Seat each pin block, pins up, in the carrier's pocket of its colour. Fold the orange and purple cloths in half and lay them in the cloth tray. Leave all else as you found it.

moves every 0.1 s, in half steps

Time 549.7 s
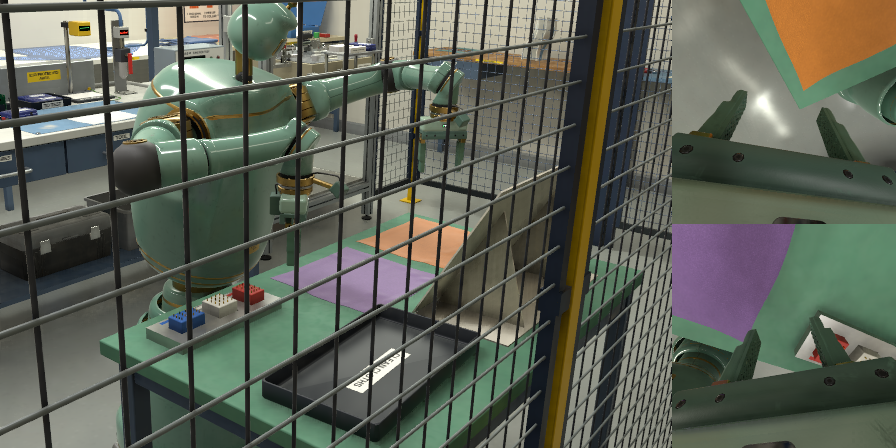C518 R487632597499600500501500400058e427580558 L569620716500600500401500484082e541572784

R579496578502466499500 L513512472498532501500
R579494578501468498497 L511510472498532501492
R578494578501468498500 L512510474500534500500
R578494578499466498496 L511510472499534498491
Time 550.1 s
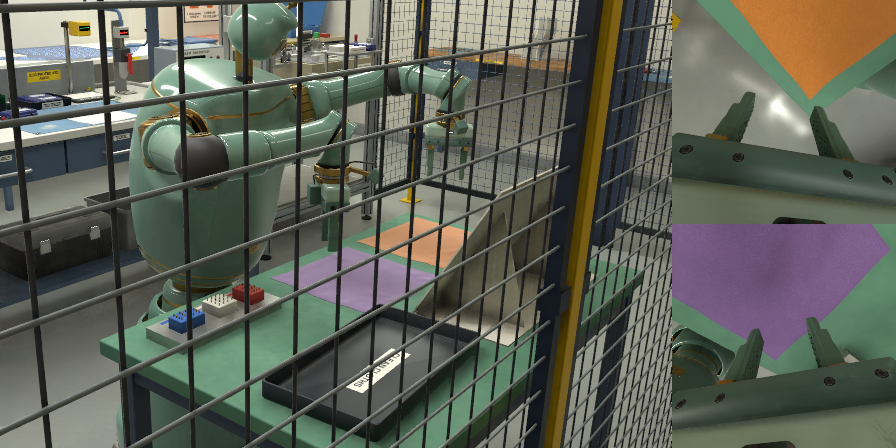C518 R504631614499600500525500403051e452578564 L571622710499600500400499509065e545573778

R578494578499466498500 L511512472499532498500
R578494578501466498497 L511512472500532500491
R577494576501466498500 L511512472500532500500
R579496576501468498496e579514569 L511512472499532498493
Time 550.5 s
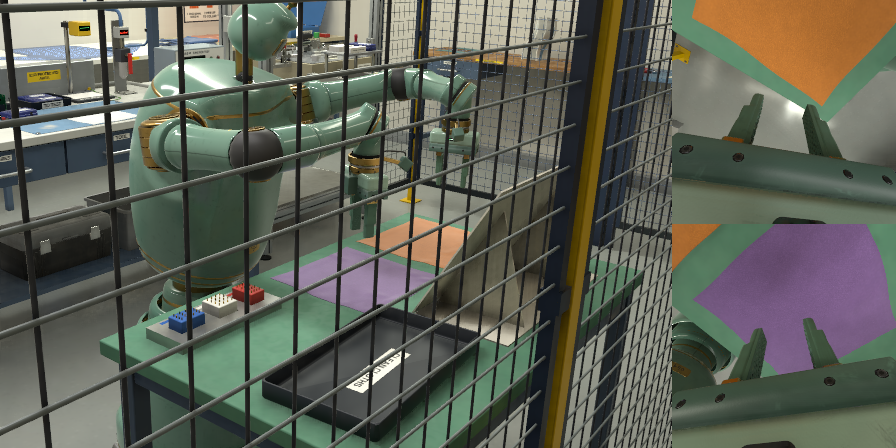C518 R520630631499600500549501413044e472578578 L574625704499600500406499533047e548575772

R579494578499468498500e575518577 L511512472499532498500
R577494576499468498500 L511510472500532500500
R576494574501468496500 L512510474498530501500
R571496570501468496500 L510510476498528501500
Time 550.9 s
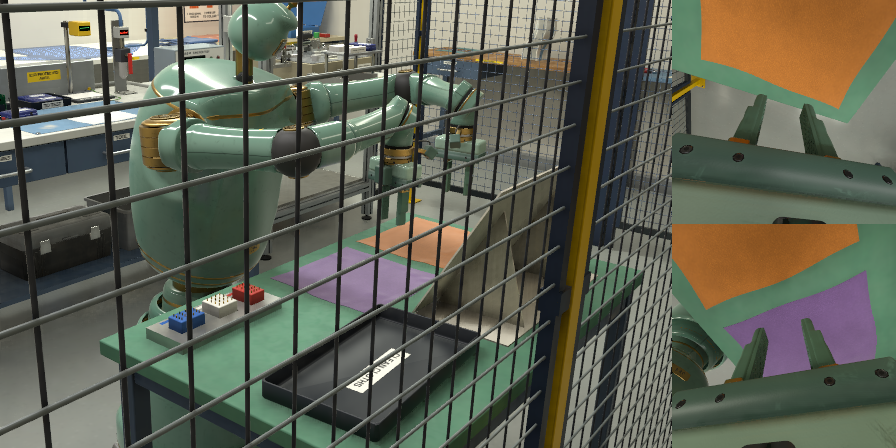C518 R536629647499600500568501427040e487581596 L577628698499600500416499555040e550577766

R556496553499476498500 L507506481499522498500
R536496534499486498500 L503504489499514498500
R517498516 L500500494
L499498498500502500500
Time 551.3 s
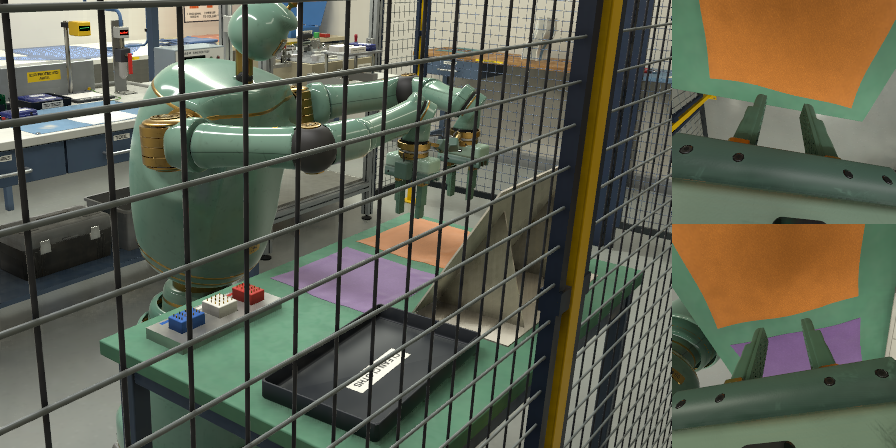C518 R545629656499600500576500436040e493582607 L578629695500600500423500564040e551579763

R501500498499498498500
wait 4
L498498501
hold
hold
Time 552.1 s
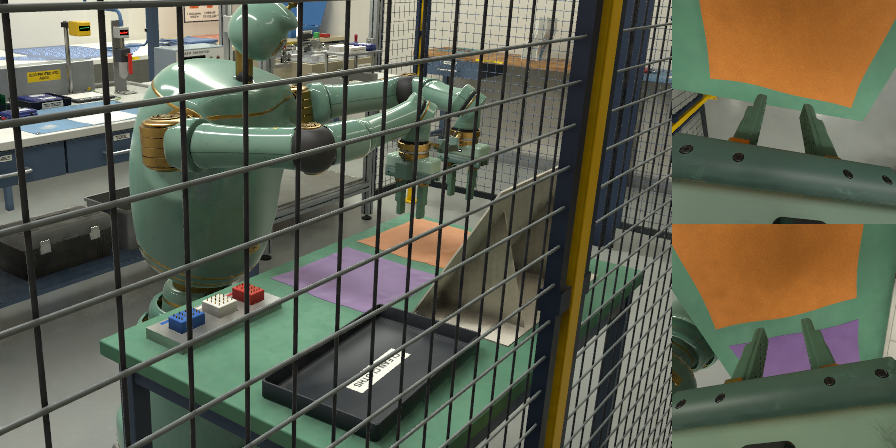C518 R545629656500600500577500436040e492582607 L578629695500600500423500564040e551579763

R498510501 L496510501
R496526501 L496526501
R494552502 L495550504
R494570502 L495566504
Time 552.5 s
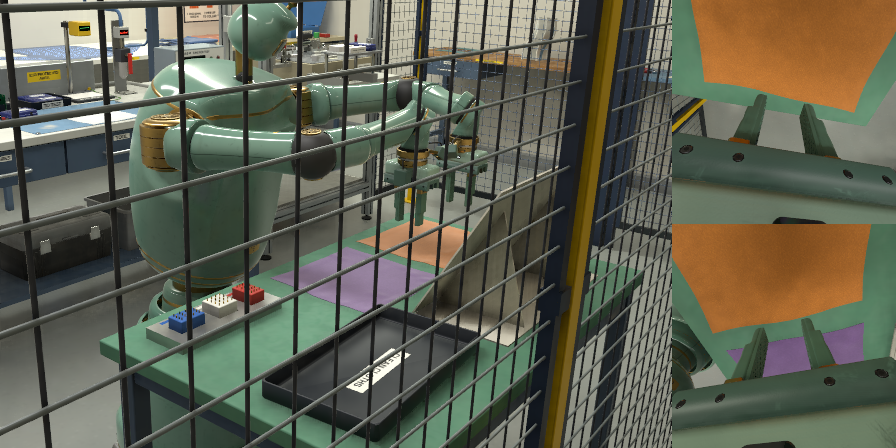C518 R544635656500600500577500436040e492586606 L577635695500600500423500564040e552582764

R494572502 L493566504
R494560502 L495556504500498500500
R494542502 L496540501
R496528501 L498526501
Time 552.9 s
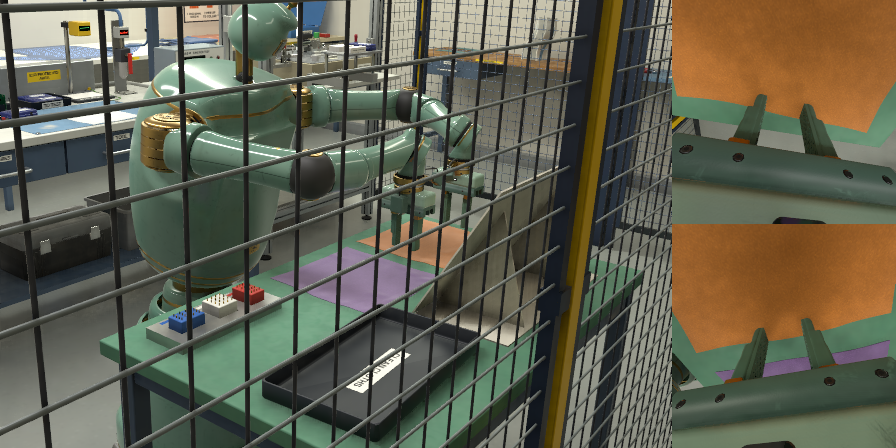C518 R543648656500600500577500436040e492595606 L577648696499600500423500564040e552588765

R498520501 L498520501
R498518501500500500497 L498516501499500498497
L498508501
R500506500499500498490 L498504501500502500490
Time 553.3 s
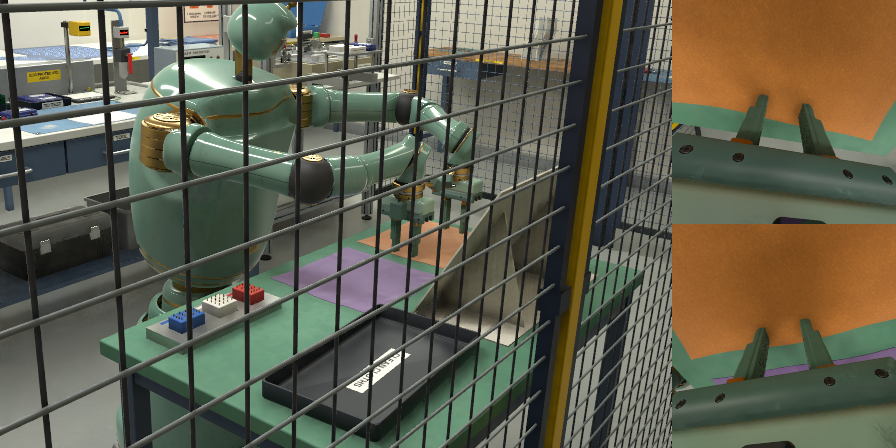C518 R543651656500600500577500436037e492597606 L576650696500600500423501564037e552590765

hold
R502506499500502500490 L500504500500502500490
R502506499500502500490 L500504500500502500490
R501506498499502498491 L500504500500502500491
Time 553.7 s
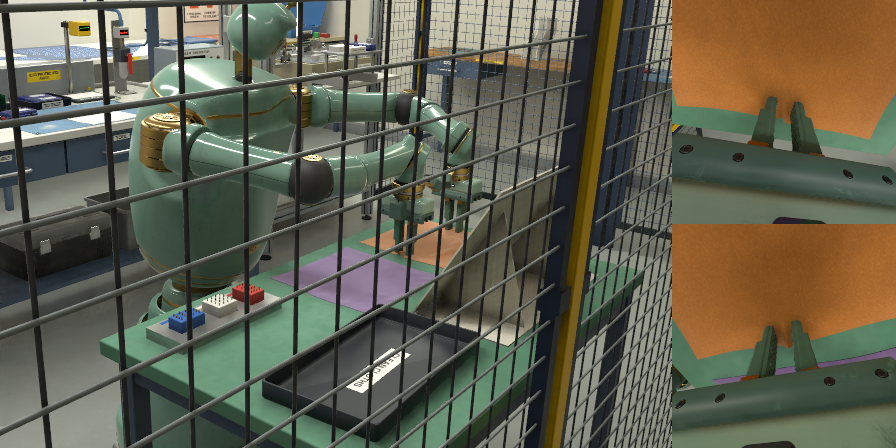C518 R543651657500600500577500436018e492597606 L576651696500600500424500565018e552590765

R501506498499502498491 L500504500500502500491
R501506498500502500495 L500504500500500500495
R501506498500502500495
hold
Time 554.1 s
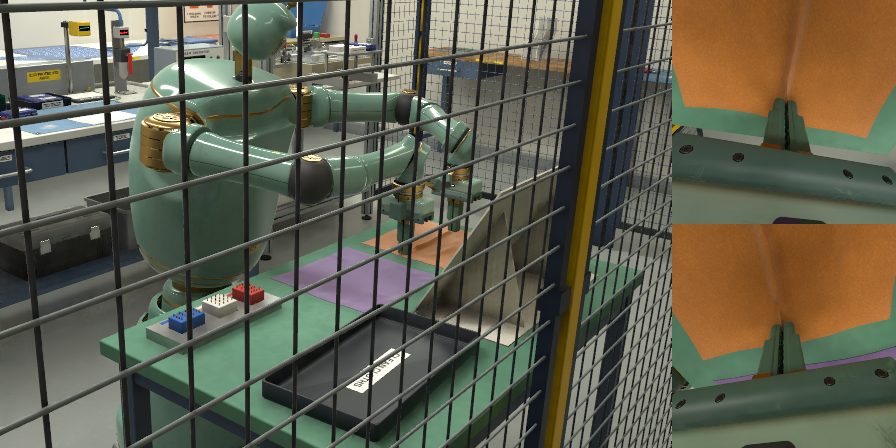C518 R543651656501600501576500435003e492597605 L576650696500600500424501565002e552590765

R499506498498500501500
hold
hold
hold
R500492500 L502492499
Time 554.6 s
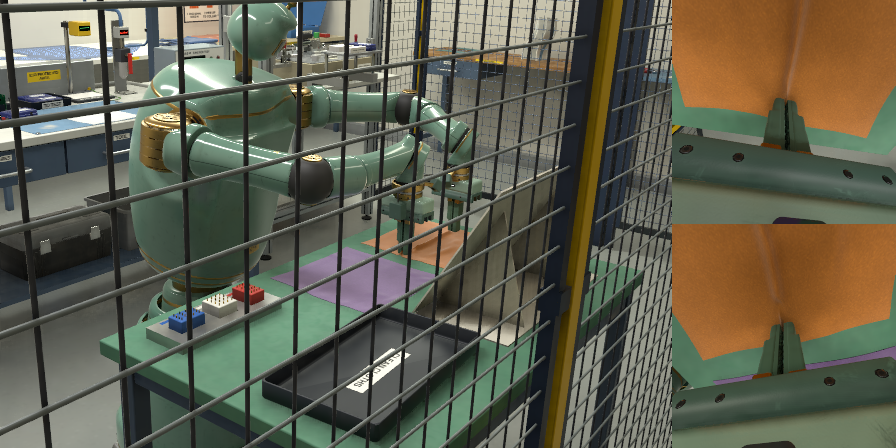C518 R543651656500600500576500435003e492597606 L576650696500600500424500565002e552590765

R498476501 L502476499
R498446501 L502448499
R496422501 L500422500500500500500e499454498
R496412501 L498412501
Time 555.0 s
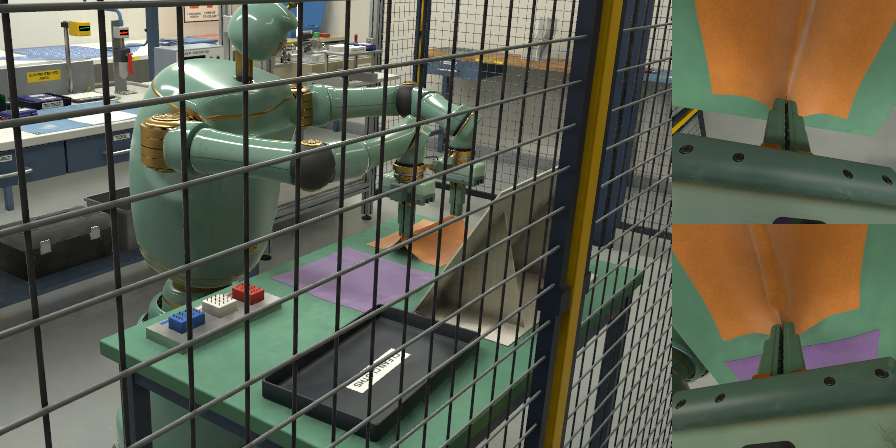C518 R543639657501600500576500435003e492589605 L577638695500600500424500565002e552584765

R494410502 L497410503
R493408504 L493408504
R491408505e496442507 L491408505
R487410506 L489410505
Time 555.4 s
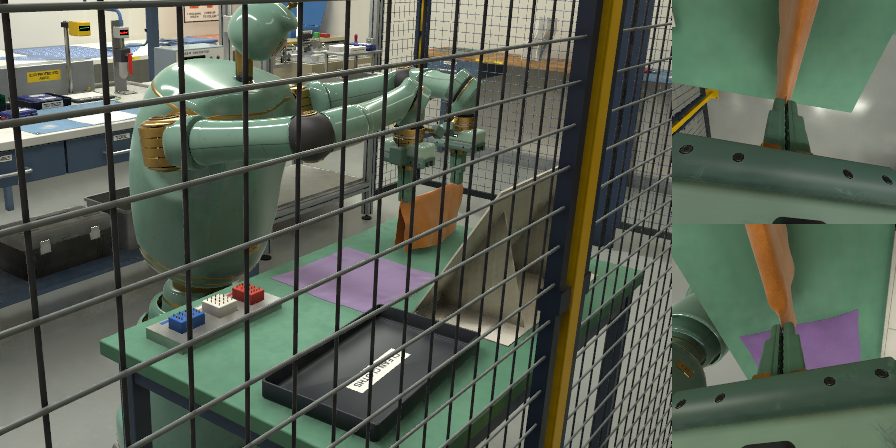C518 R542619657501600500576499435003e492576606 L575619696500600500424501565002e550574765

R487418506 L489418507
R489438505 L491438507
R491462505 L493462504
R496482501 L496482501
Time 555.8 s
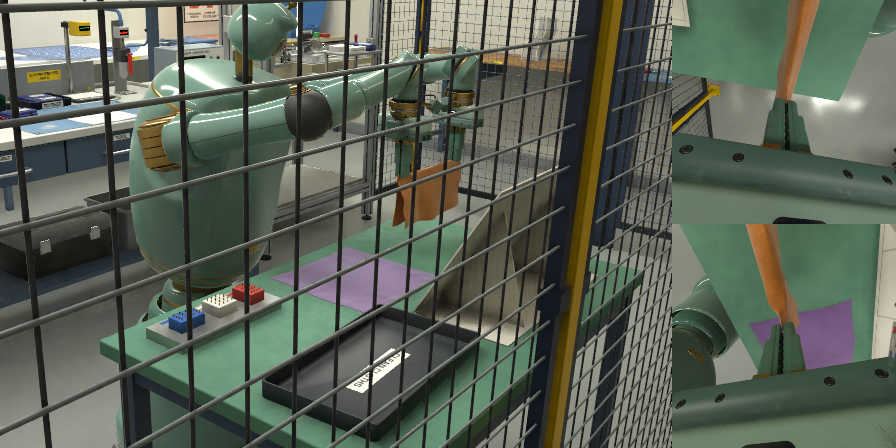C518 R540608658500600500576500435003e490567608 L573607697500600500424500565002e549567765

hold
hold
hold
hold
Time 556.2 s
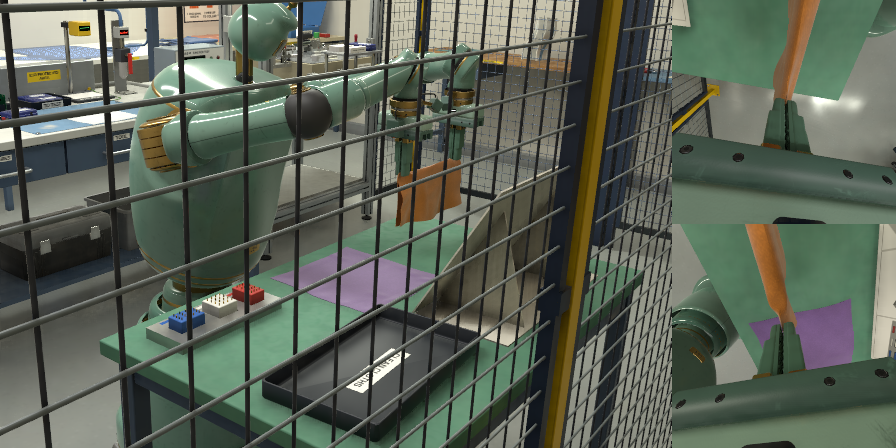C518 R540607658500600500576500435003e490566608 L573607697500600500424500565002e548566765

hold
R498500499
hold
hold
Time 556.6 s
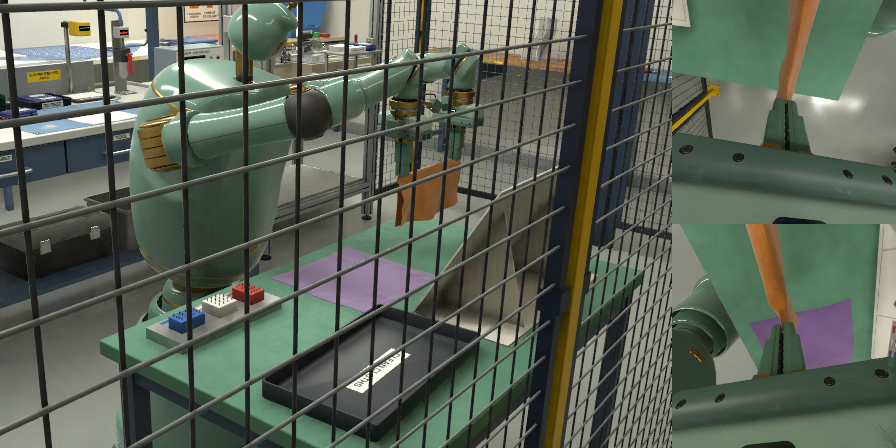C518 R540608658500600500576500435003e490566608 L573607697500600500424500565002e548566765

R498500501
hold
hold
B502498499
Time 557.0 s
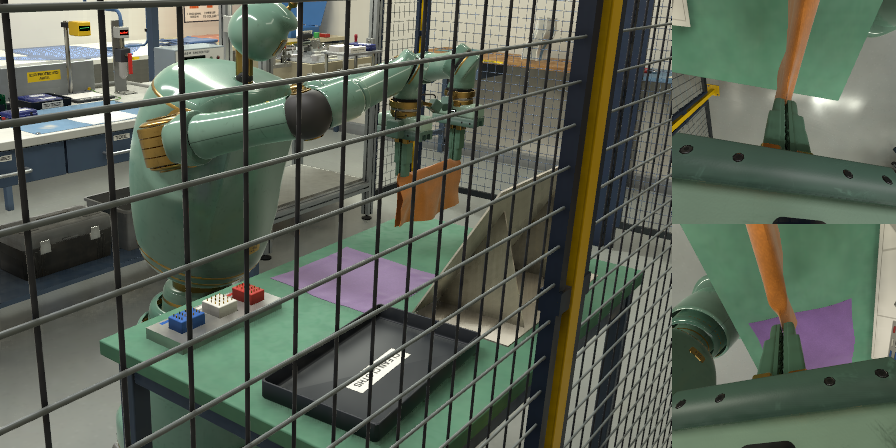C518 R540608658500600500576500435003e490566608 L573607697500600500424500565002e548566765

B504493496
B507486492
B510481489
B513476487
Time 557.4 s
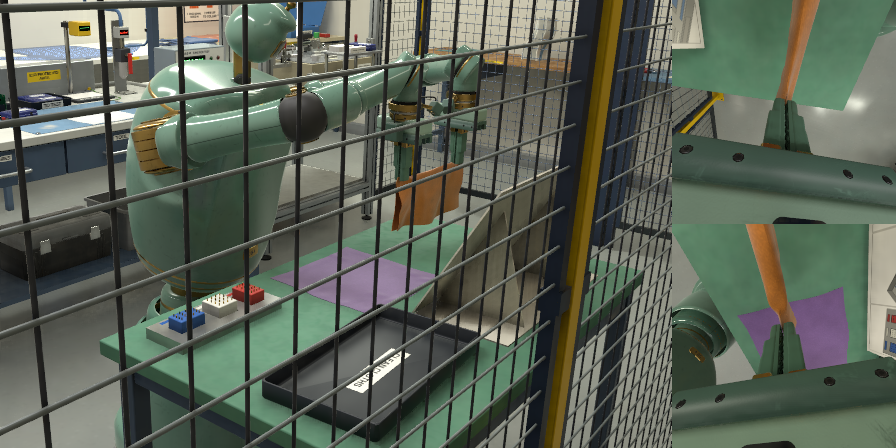C518 R538608648500600500574500433003e488566600 L573607686500600500426500567002e550566756

B515472484
B516469482
B517466481
B518464480
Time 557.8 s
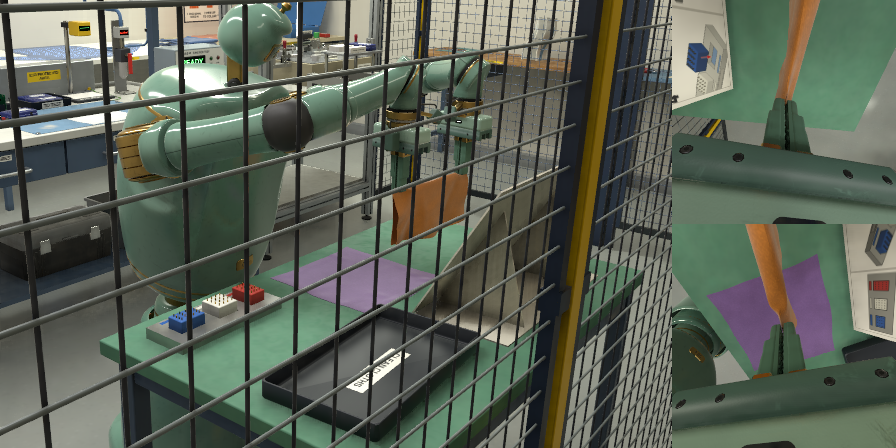C518 R535608626500600500570500429003e482566582 L572607662500600500430500571002e552566735

B519464480
B518465480
B517467481
B516470483
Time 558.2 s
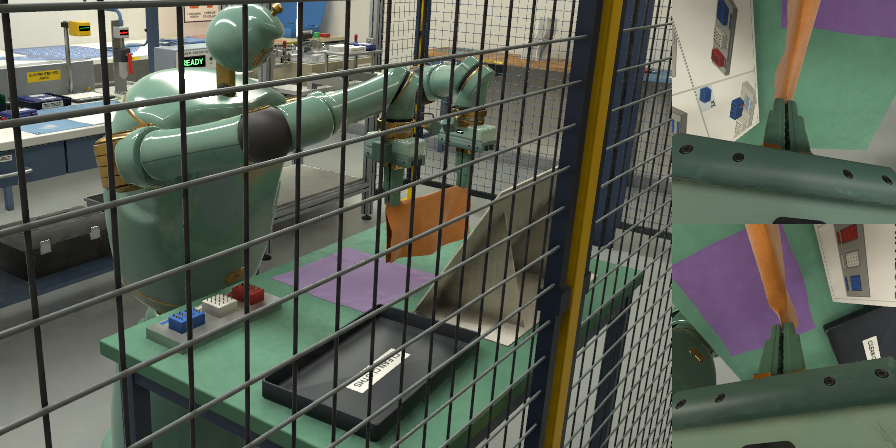C518 R530608603500600500566500425003e474566562 L569607637500600500434500575002e553566710

B514474485
B511479488
B508484491
B506489494
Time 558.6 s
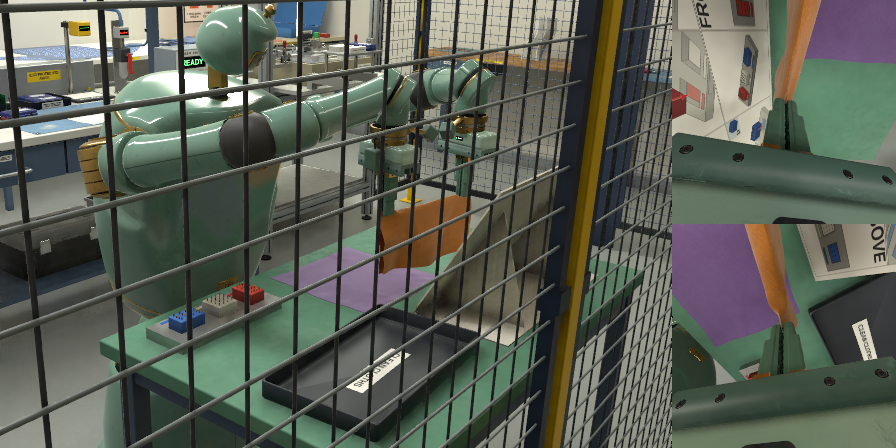C518 R526608590500600500564500423003e469566549 L566607622500600500436500577002e553566694

hold
hold
hold
R498498501
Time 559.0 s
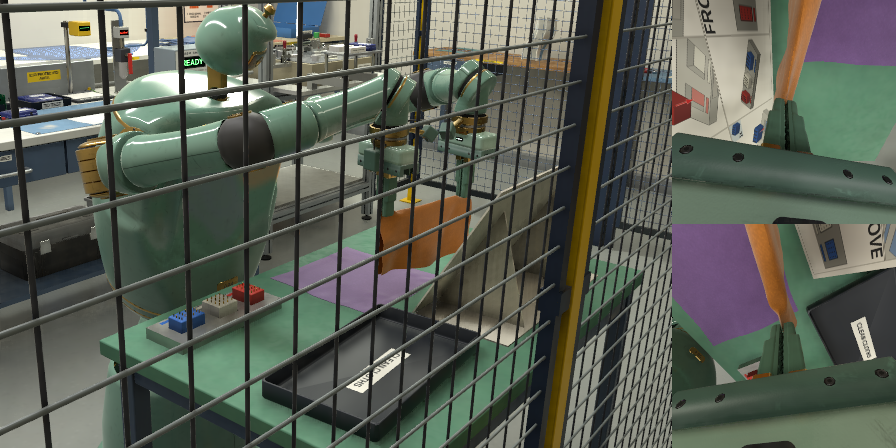C518 R526608589500600500564500423003e468566548 L566607622500600500436500577002e553566692

hold
hold
hold
hold
